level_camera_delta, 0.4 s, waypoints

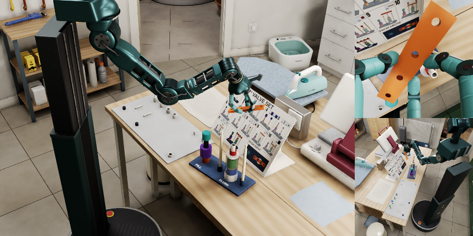R 276 1106 1616, 28 95 -13, -35 -2 -94, 35, tips 0 -32 153, 20 11 150, -20 11 150. Base. Camera 1431, -1 58 81, 100 1 0

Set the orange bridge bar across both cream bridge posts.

R444511410525545523485t500516495i490494495m510494495 B500500500
